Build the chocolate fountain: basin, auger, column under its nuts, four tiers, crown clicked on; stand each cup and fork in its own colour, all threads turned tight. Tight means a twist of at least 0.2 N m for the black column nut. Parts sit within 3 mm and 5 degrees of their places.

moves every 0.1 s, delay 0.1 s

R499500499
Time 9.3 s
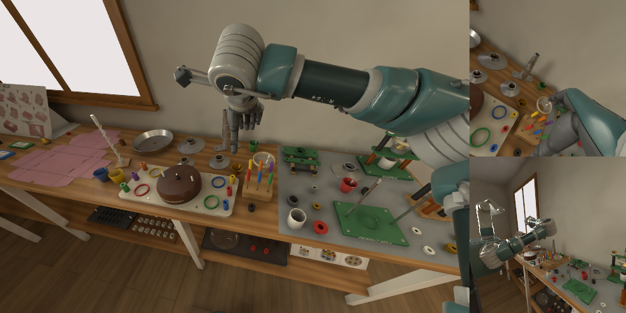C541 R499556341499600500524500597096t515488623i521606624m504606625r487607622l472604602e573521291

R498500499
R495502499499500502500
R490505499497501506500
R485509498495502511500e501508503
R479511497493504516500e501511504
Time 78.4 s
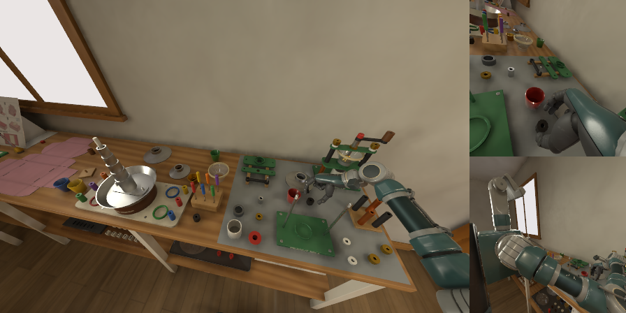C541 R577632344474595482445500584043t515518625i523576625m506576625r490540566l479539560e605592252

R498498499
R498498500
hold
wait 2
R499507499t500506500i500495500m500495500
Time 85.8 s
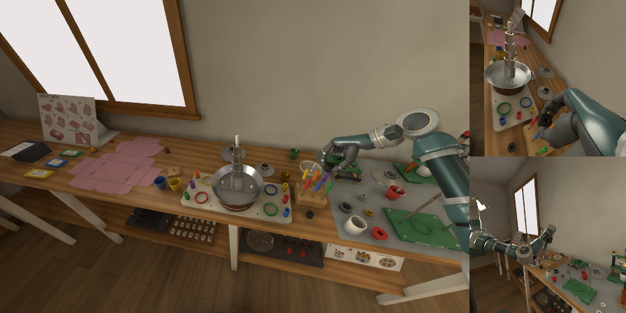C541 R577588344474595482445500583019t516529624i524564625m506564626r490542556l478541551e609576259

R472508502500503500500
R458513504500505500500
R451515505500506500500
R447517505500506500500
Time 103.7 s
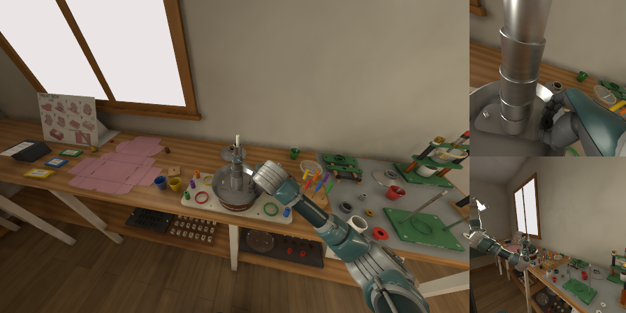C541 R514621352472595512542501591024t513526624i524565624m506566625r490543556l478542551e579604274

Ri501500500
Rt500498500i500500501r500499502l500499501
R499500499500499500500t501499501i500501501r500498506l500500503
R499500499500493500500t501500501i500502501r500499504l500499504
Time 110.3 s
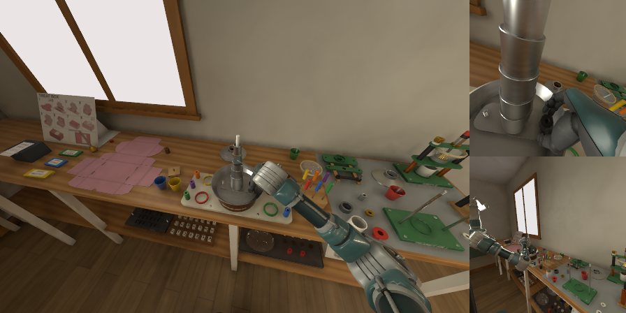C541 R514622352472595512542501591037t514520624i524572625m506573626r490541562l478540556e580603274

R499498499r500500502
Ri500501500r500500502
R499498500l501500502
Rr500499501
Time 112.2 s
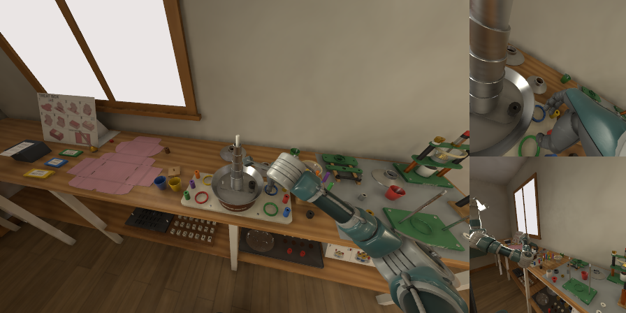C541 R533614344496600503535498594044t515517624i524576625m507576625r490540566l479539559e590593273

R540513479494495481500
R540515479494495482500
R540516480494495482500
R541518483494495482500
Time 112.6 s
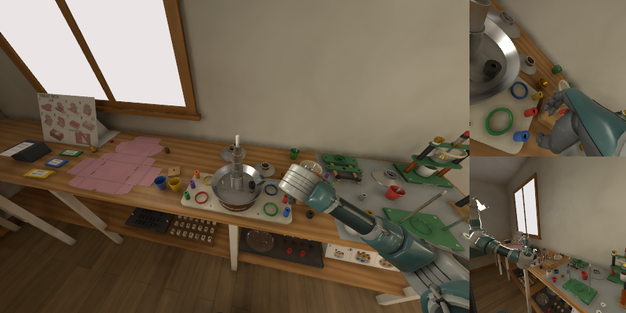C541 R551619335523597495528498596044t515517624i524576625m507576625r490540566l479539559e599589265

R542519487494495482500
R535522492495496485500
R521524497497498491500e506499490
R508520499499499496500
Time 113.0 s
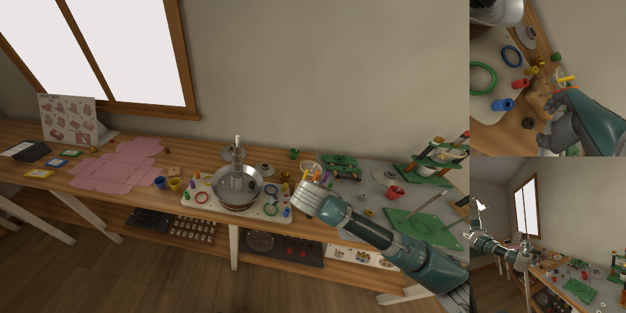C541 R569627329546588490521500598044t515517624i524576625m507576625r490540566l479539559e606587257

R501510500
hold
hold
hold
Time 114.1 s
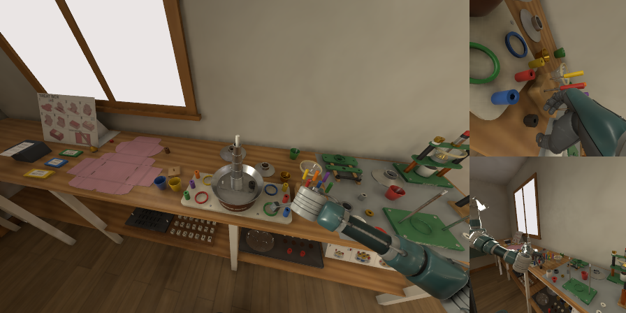C541 R571632330549587490520501598044t515517624i524576625m507576625r490540566l479539559e606587256

R497515499501501499500
R498518499t500506500i500495500m500495500
R498516499t500505500i500495500m500494500
R499512499t500504500i500495500m500495500
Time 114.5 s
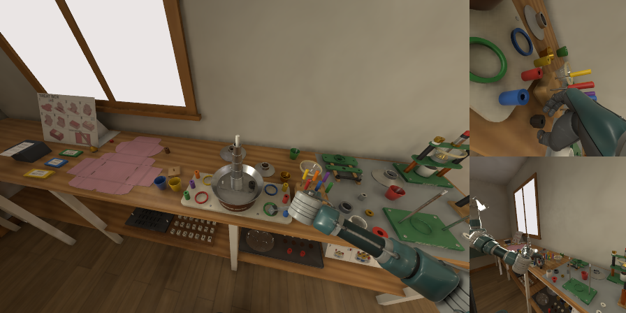C541 R571638329549586490521500598031t515524624i524570625m507570626r490540566l479539559e605590255

R499508499t500504500i500495500m500494500
Rt500504500i500495500m500494500
R499501499t500505500i500495500m500494500
Rt501500500i500495500m500500499
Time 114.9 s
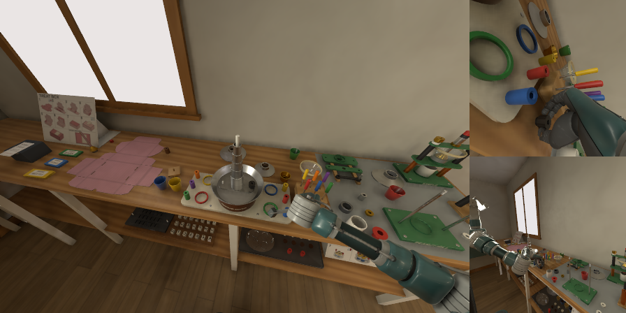C541 R571640329549586490521500598022t515527625i524564626m507564626r490540566l479539559e604591255

Rt500502499i500499500m500498499
Rt501508498i500498499m500496498
Rt501513497i499497498m499493498r500500497l501501498
R498498500t501512497
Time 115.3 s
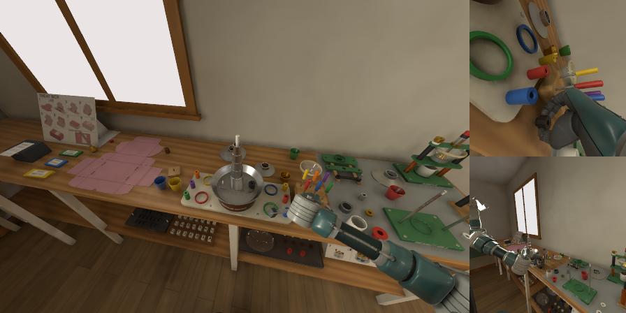C541 R571640329549586490521500598021t515528624i524563625m507564625r490540565l479539559e604591255

R497488500500499500500i499496499r500500497l501500497
R492477500500497500500r500500497l500500498
R479470500500493500500r500500497l500500498e499490511
R464468502500488500500i499495499r500500497l500500498
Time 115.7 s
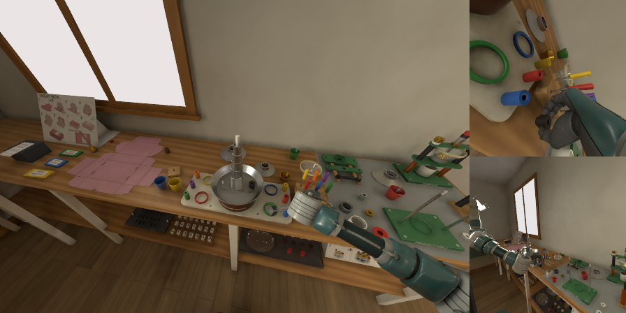C541 R569635329549587491518500598020t515528624i523564625m506564626r490540562l479539556e605590255

R455468503500485500500r500500497l500501498
R451470502500485500500l500501498
R449473501500485499500r500501497l500501498
R448476501500484500500l500501498e480496529
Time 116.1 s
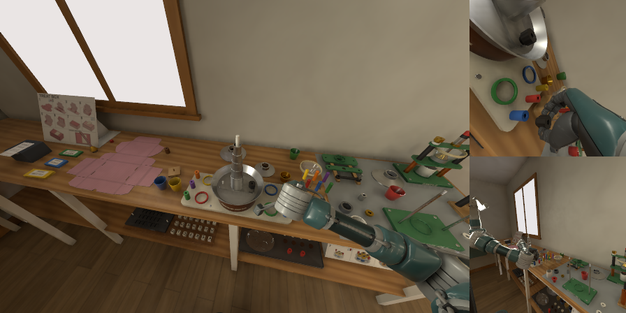C541 R551622331550587501498500600020t515528624i523564625m506564626r490540559l479540553e601588264

R447479501499484500500e477495530
R447481501500484500500r499501499l500501499e475495529
R446482502500484500500
R445484502500484500500
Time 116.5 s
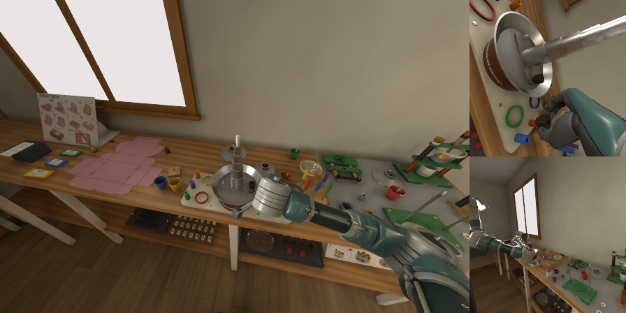C541 R529614332549586513475500597020t515528624i523564625m506564626r490541557l478542552e591586276

R445485503500484500500i500494498r500502499l500500499
R445487503500483500500
R446489507500483500500e470493522
R448492513500484500500e470492520
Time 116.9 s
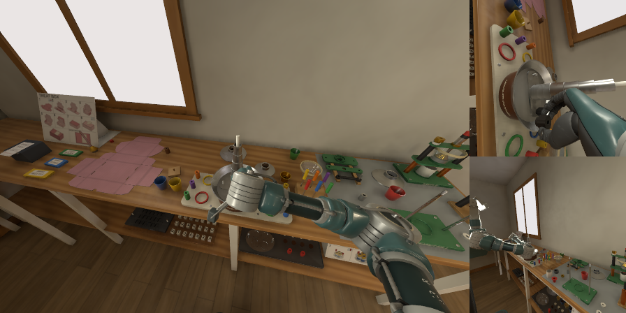C541 R507608334545586523453501588020t515528624i524563625m506563625r490543556l478542551e578585287

R452496523500484501500t500512497e473493516
R458501532500484501500t500513497m500493498e477495512
R469506541500485501500t501514496e484494509
R479510544501486501500e489497505
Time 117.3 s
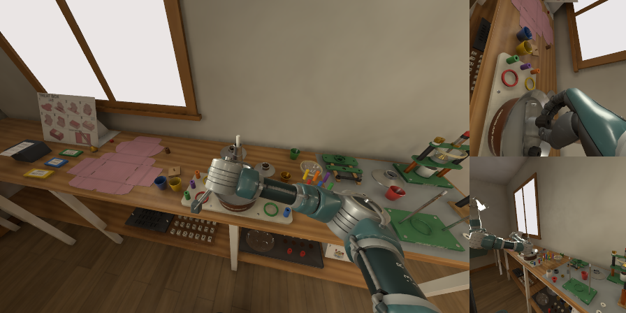C541 R488607345539586532434501575020t514528624i524563625m506563626r490543556l478542551e566582295

R489515533501490500500m500493497
R496519518501494500500
R499515507
R501508502
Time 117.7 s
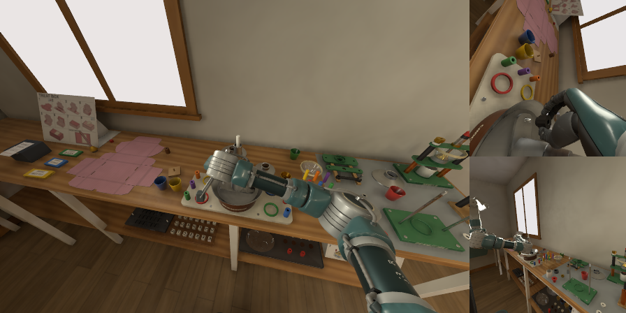C541 R484614357534586537425501567020t514529624i524563625m506563626r490543556l478542551e563582296

R500502500500500501500
R500501499
hold
hold
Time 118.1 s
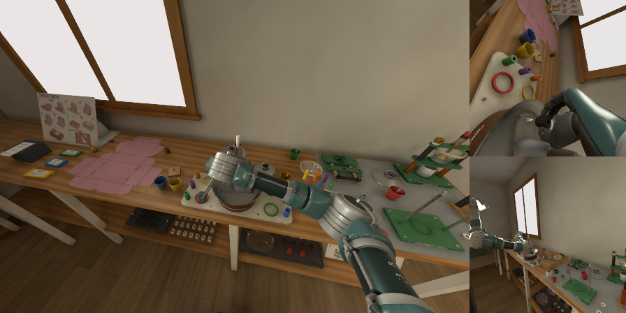C541 R484615357534587537425501567020t514529624i524563625m506563626r490543556l478542551e563583295

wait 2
R500505499499500501500t502513497i498494498
R500510500498500502500
R500513500
R500511499
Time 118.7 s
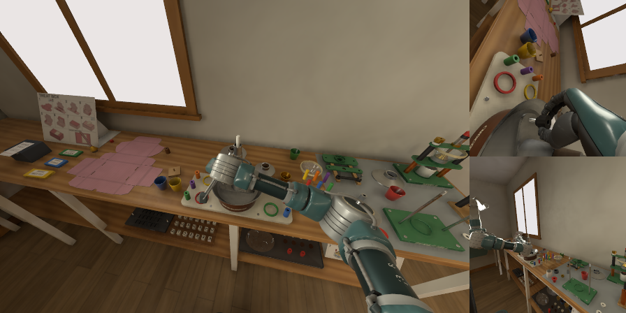C541 R484618357532588535425500567020t515528624i523563625m506563626r490543556l478542551e564585295

R500511499
R500509500500501500500
R499507500500507500500
R499503500500514500500
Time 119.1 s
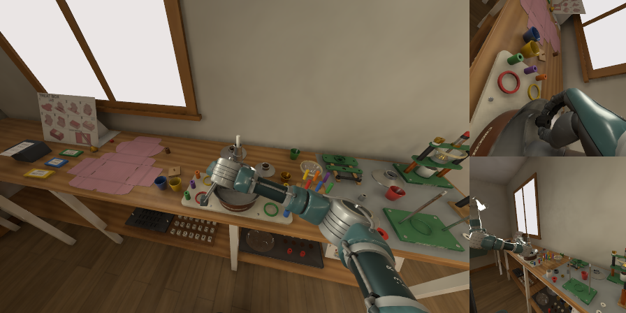C541 R484621357532588535426500567020t515528624i523563625m506563625r490543556l478542551e564587294

R499503501500517500500
R499503501500518500500
R500502501500518500500
R500502501500518500500e481500505
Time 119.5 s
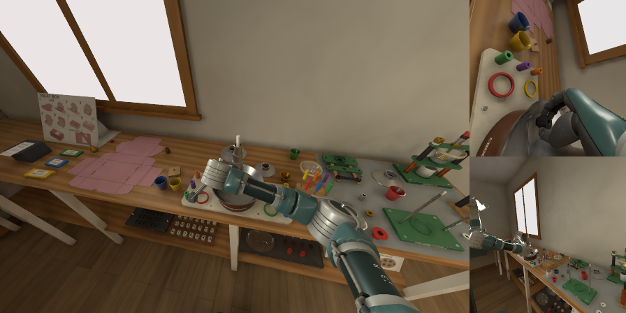C541 R484621358539588527444500583020t514528624i523563625m506563625r490543556l478542551e557589295

R500502501500518499500
R500503501500518499500
R500503501500518500500e481496505
R500503501500518500500e483488508
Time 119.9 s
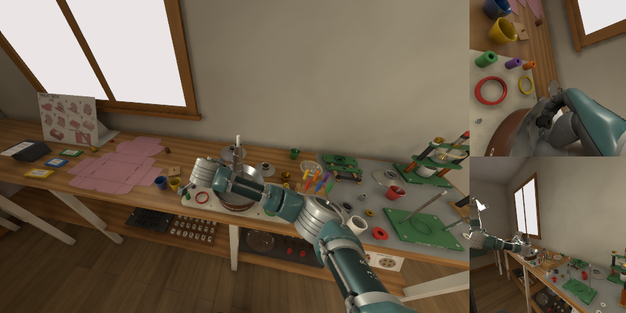C541 R484621358545588517466500594019t513528624i523563625m506563625r490543556l478542551e549589297

R500502501500518500500e483484509
R500502500499517500500e483486507
R501503500499512500500
R501502499
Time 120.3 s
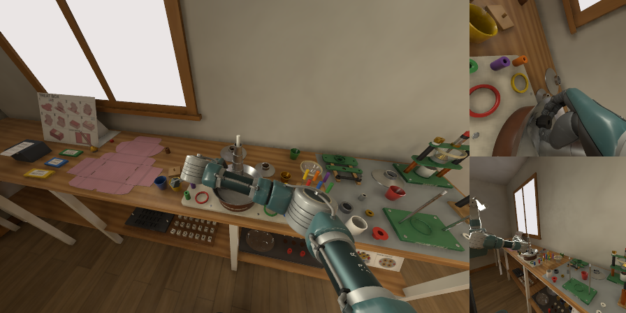C541 R484621358547588506489500599020t513528624i523562625m506563625r490543556l478542551e543583300

hold
hold
Rt503511497i500496499m500495498
Rt501504500i500499500m500498500e501496502
Rt500499500i500501500m500501500
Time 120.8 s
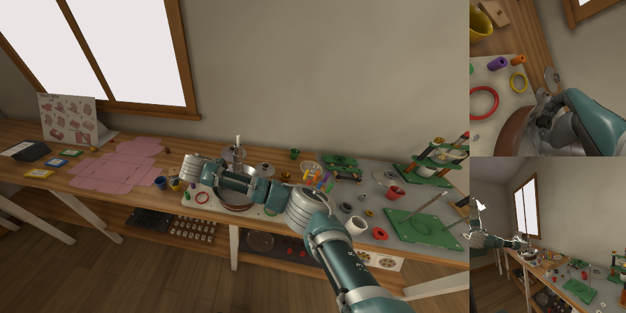C541 R484621358547588505491500600020t513528624i523563625m506563625r490543556l478542551e541583300

Rt500499500i500501500m500501500
Rt500498500i500502500m500502500
R500501499t500498500i500502500m500502500
Rt500497500i499503500m500503500
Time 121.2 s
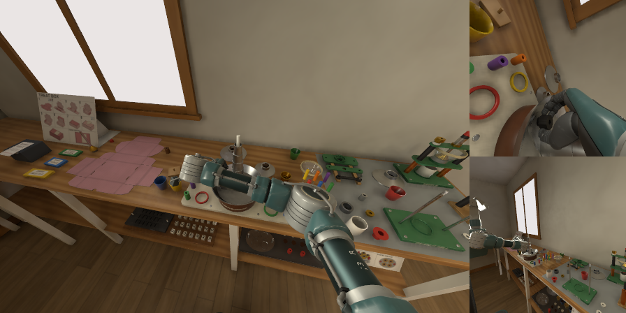C541 R484622357547588504491500600025t513526625i524565625m506565626r490543556l478542551e542582300

Ri499503500
Rt501499500i500502500m500503500r500499502l500499501
Rr500498504l500499504
R501499500t502500500r500497505l501498506e501495502
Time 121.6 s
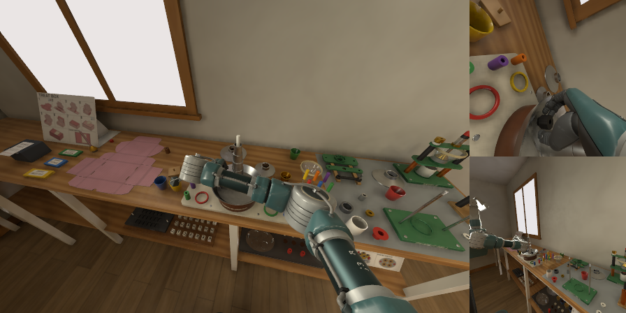C541 R484622357547588504491500600030t513524625i523568625m506568625r490543557l478541551e542582300

R508498507500500498500i501501501r500499506l501500504e504488504
R511497514500500496500t501501500l501500502e503486504
R493498513r500501503l500500502
R470499503500499499500r500500502
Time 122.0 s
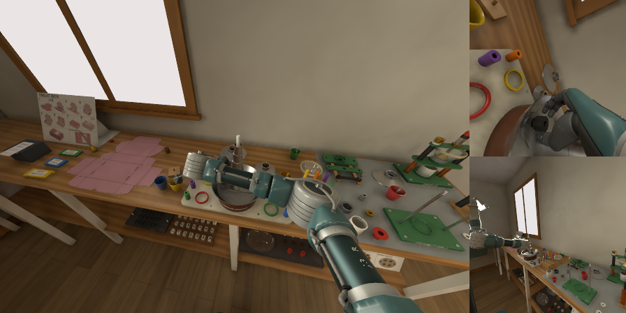C541 R486621362550586504491501600036t512518625i524569626m506569626r490541563l478540557e540577302

R470499484t503507499r500500502l500500502
R487498470t507514499
R515501474500499500500t504510499i501504500r500499501l501500501
R534502489500499500500t501502500l501499501e538502497
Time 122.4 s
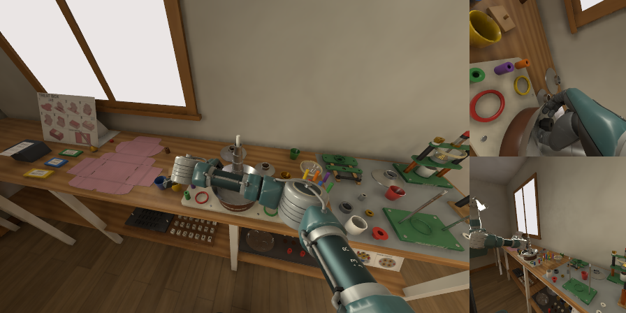C541 R480621355550586505490500599030t515525624i524569626m506572626r490541565l478540558e537579301

R530502512t499499500
R511501526t499498500i499495499m499491498
R481500522499500500500t499498500i499495499m500498499
R462499507500499500500i500498500
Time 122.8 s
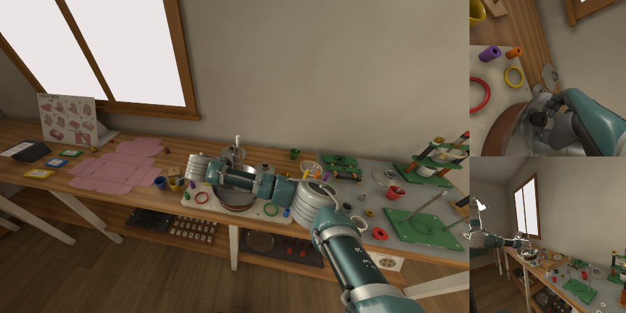C541 R488621361550586505490500599030t515525624i524570625m506569625r490540566l479539559e544578301

R469499484
R488499470t507513499
R517502474500499500500i501504501e527504498
R534502490t501502500i501503501
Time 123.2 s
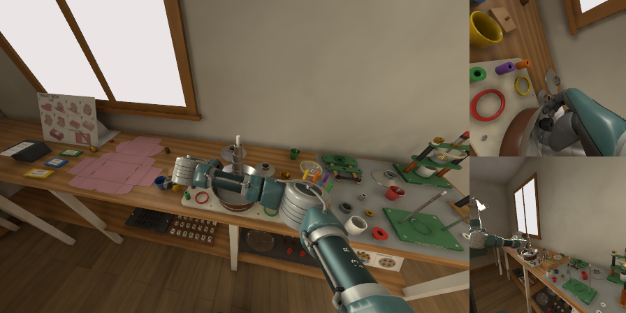C541 R480621355550587507488499599031t515524624i523568625m506572625r490540566l479539559e538579301

R530501512499500499500i500501500
R511501526t500499500i499495499m499491498
R481499522i499495499m500498500
R462500507500499500500
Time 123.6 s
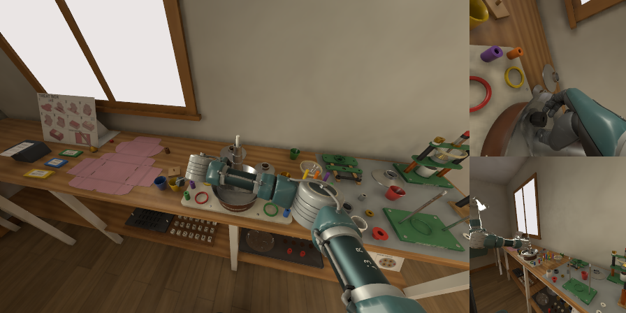C541 R487621361550586506488500599030t515524624i524570625m506569625r490540566l479539559e545578301

R469500483
R488498469t508512499e504503499
R516501475500499500500t504509499i502504501
R535502491t501502500
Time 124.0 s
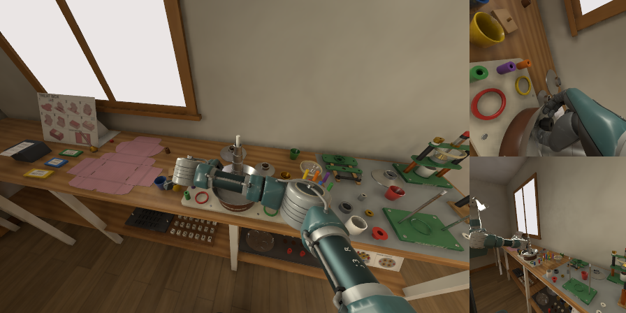C541 R480621355550587508486499599031t515524624i523568625m507572626r490540566l479539559e539579301

R530501513499500499500t499500501
R510501526m499491498
R480499522t499499500i499495499m500498499
R462500505500499500500
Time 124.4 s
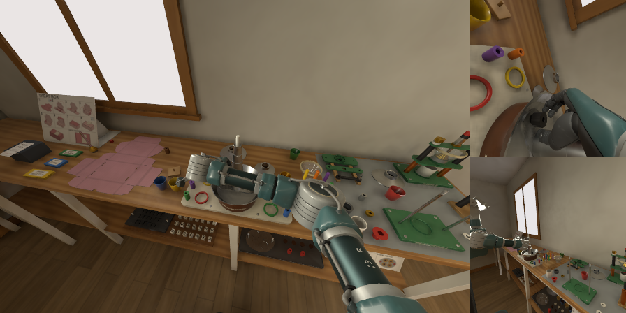C541 R487621361550586507486500599030t515524625i524570626m506568625r490540566l479539559e545578301

R469499483i500499500e481499501
R489498470t507513499
R516502475t504509499i502505501m500501501
R535502490499499500500t501502500
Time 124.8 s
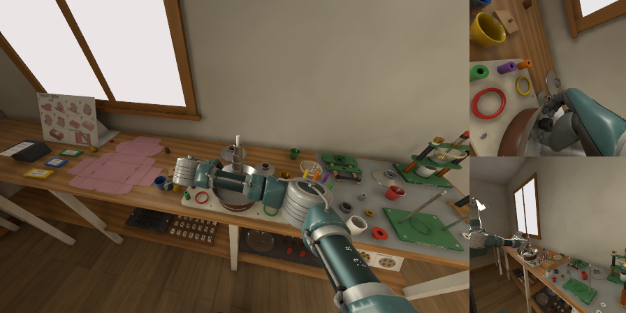C541 R482621354549586509484499599031t516525624i524569625m507574626r490540566l479539559e543579301

R530501513i500501500
R510501526t499498500m499491498
R480500521500500500500i499495499m500497499
R462500505m500499500e464494504
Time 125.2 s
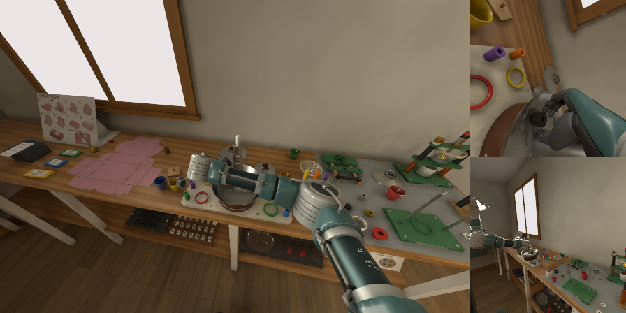C541 R487621361550586508484500599030t515524624i524570626m506569625r490540566l479539559e546578301

R470499482501499500500t503504500m500501500e481499501
R489498469501498500500t507512500i501503501
R516502475t504509499
R535502492t501502500i502503501
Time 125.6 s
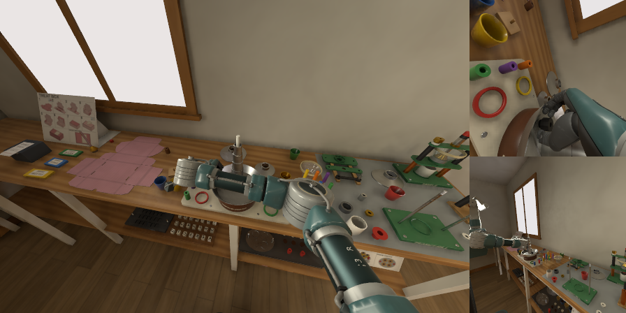C541 R481621355550586510482499598031t515524624i523569625m507572626r490540566l479539559e540578301

R530501514i500501500
R513501526499500500500i499495499m499491498
R499500522t499499500i499495499m500497500
Rm500500501
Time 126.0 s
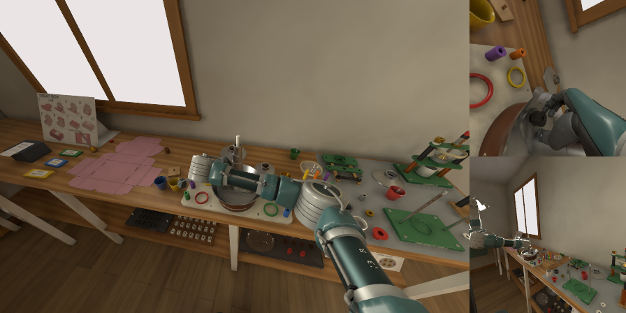C541 R488621361549587509482500598029t516525624i524570625m506569625r490540566l479539559e547579301

Rm500501501
R499499499m500501500
R496499499
R479500498e481496503
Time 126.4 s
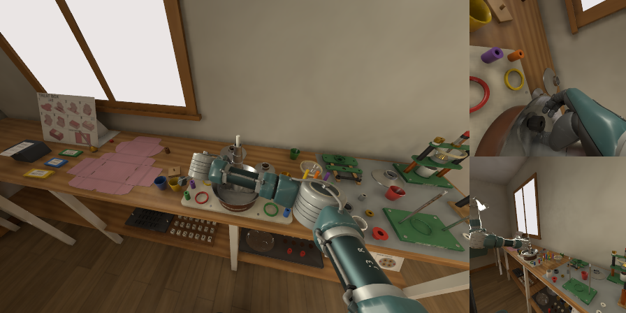C541 R488621362549587509482500598031t514523624i524569625m506569626r490540566l479539559e546578301

R465500494t501502500
R470499480t506505500
R489499470500499500500t509513499
R516502476i502505501
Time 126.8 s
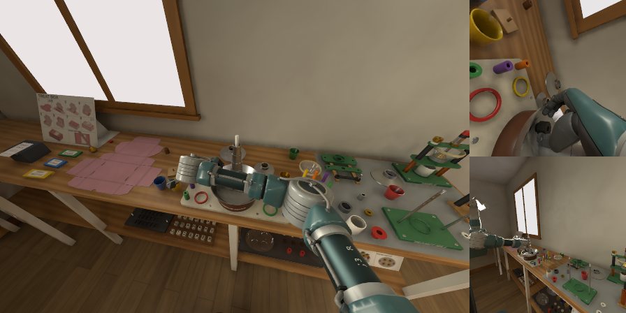C541 R479621358549587510482499598031t514522625i522566625m506570625r490540566l479539559e539578302

R535502492499499500500t500501500i502503501
R529501514i500501500m499494499
R509502527m499491498e496493503
R480500522500500499500t499499500i498494499
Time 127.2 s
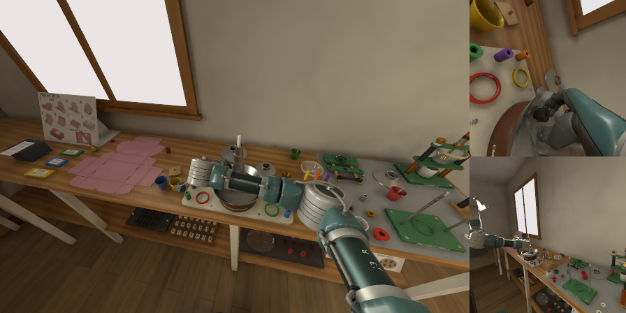C541 R488621360549587510480500598030t516525625i524571625m506569625r490540566l479539559e547578301

R463499504i500498500m501500500
R471499481501499500500m500501500
R489498469t507512499i501503500
R517502476499498500500t504509499i502505501
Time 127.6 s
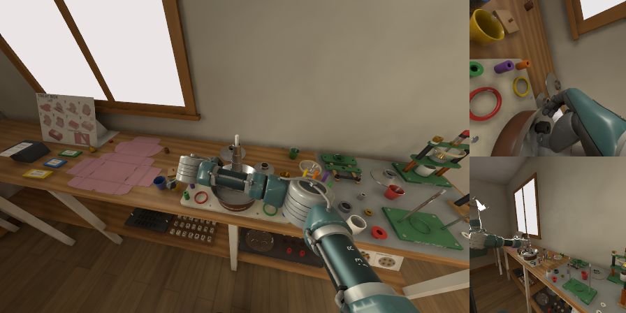C541 R480621358549586511480499598031t514521625i522566625m506569625r490540566l479539559e539578302

R535502493t501502500i502503501e537500496
R529501515i501501500
R509502527t499498500m500491499
R479501520500500500500t499499500i498495499m500497500
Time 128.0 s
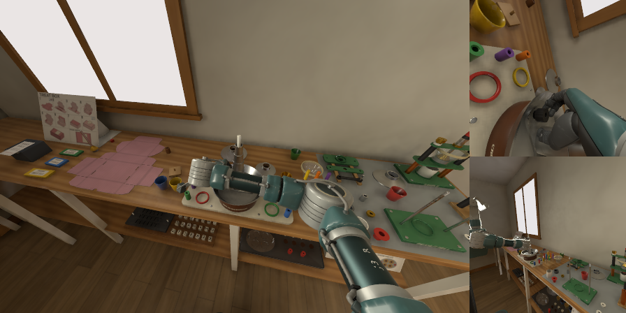C541 R489621358549586511479500598031t516525624i525572626m506570625r490540566l479539559e549578301

R462499503i499498500m500500501
R471498481m500501500
R489498468501498501500t509511500i501503501e506502499
R516501476t506509499i502505501
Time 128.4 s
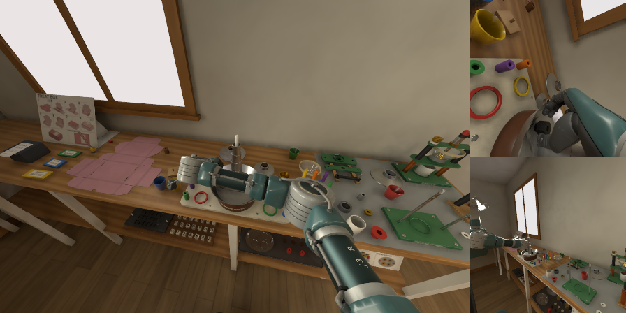C541 R480621358549586511479499598032t513521625i522566625m506569625r490540566l479539559e540578302

R535502494499499500500t501502499
R529502516t499500500
R510502527499501499500i499497499m499490498
R479500520i499495499m500497499
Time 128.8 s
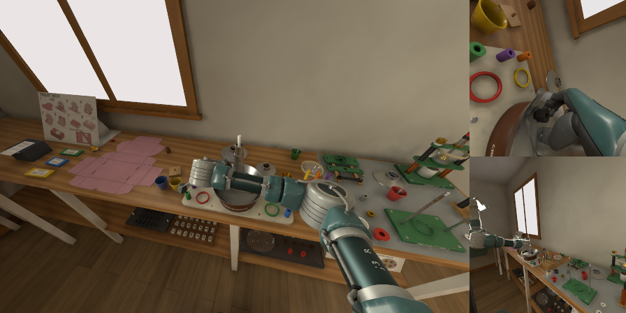C541 R489622358549587511477500597031t516525624i524572626m506570625r490540566l479539559e550578300

R462499503m500499500
R471499480501499500500i500499500m500501500
R489498467501498501500t509510500i501503501m500501501e506502499
R516501476t507509499i502505501
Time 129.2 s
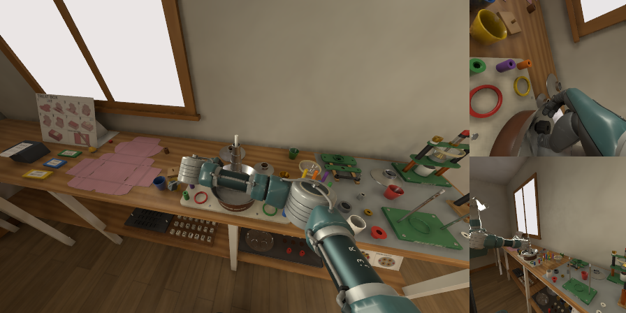C541 R480621357549586512477499597031t513521625i522566625m506569625r490540566l479539559e540578302

R534501492499498500500t501502500i502504501
R531502500499494499500i500501500
R518502500499489499500m499489498
R508502499499486499500t499499500i496491499m499490497
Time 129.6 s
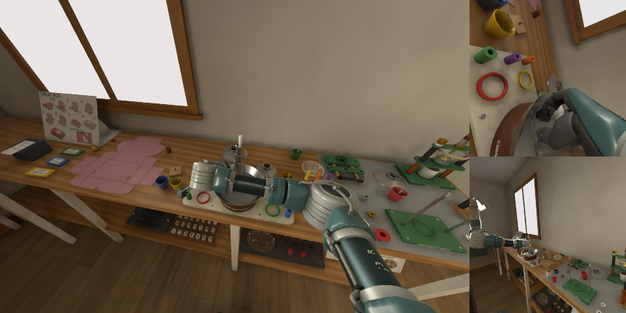C541 R489621354547587517467500594035t515525625i526579626m506571626r490540566l479539559e555578299

R500501498500484499500i497487499m500497499
R497501499500483499500i497485498m500501500
R497500499500482500500i498484498
R496500498500482500500i499484497m500502501e516494497
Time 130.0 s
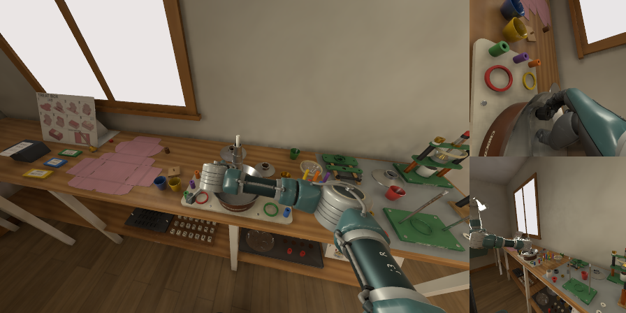C541 R488622356543586526448500586033t515524625i523576626m506568625r490540566l479539559e559578298

R496500498500482500500i499484497
R495500498499482500500i500485496m500501500
R495500497499482500500i500486497
R494500497500483500500i500487497
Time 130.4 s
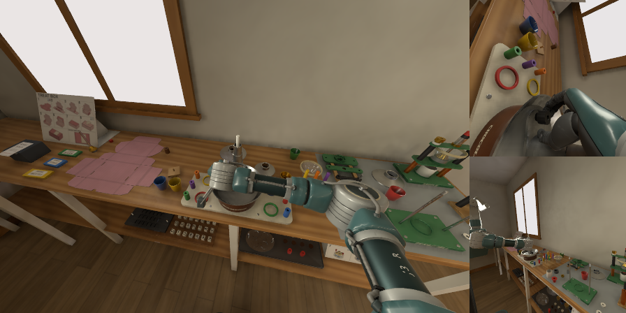C541 R486622357536586535429500571030t515524625i523570625m506569626r490540566l479539559e564575297

R496500498500485500500
R498500499500490500500i499493498
Ri500496498
Ri500498499
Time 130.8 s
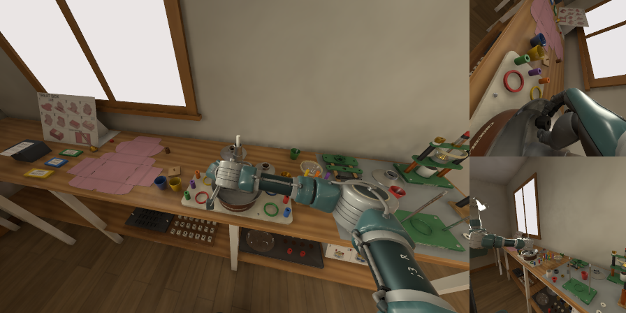C541 R484622357529586541418500557027t515524625i523562624m506570625r490540566l479539559e568574297

Ri500499499
Rt500504500i500501501m500497500
Rt500506500i500503501m500495500
Rt500506500i500504501m500495500
Rt500501500m500495500
